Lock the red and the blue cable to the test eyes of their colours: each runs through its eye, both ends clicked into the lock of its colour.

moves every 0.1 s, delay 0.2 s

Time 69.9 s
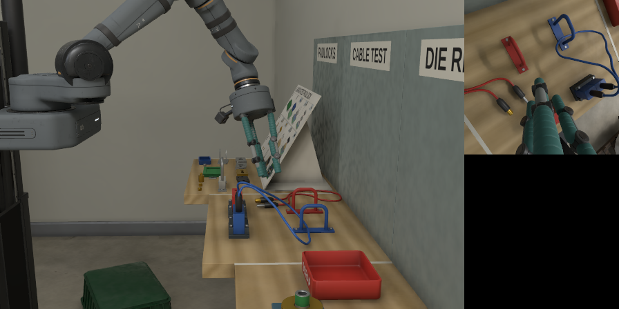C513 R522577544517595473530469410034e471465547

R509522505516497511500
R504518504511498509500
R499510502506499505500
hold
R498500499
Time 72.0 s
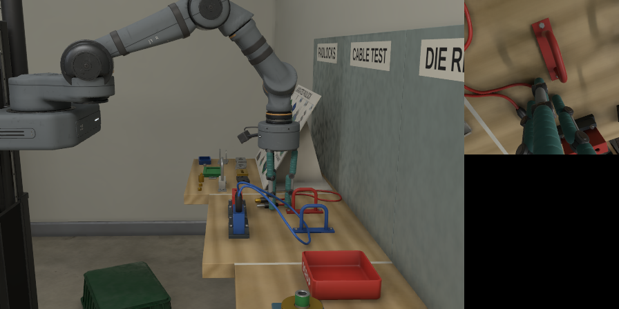C513 R527598549499600500539500408034e487482541

R500501501500500500490
R500501501500500500490
R500501500500500500490
R501501499500500500471
hold
hold
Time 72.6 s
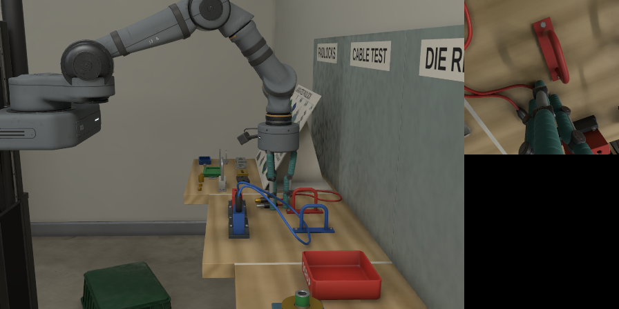C513 R527598549500600500539500408023e487482541

hold
hold
hold
hold
hold
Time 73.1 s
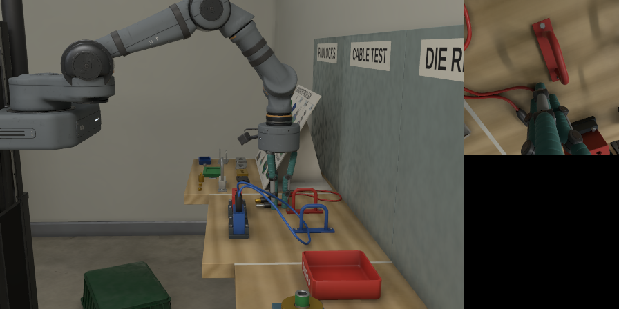C513 R527598549500600500539500408018e487482541

hold
R502493502499493500500
R504486503499485500500
R507488505499478500500
R508494506499474501500
R508496506498473501500
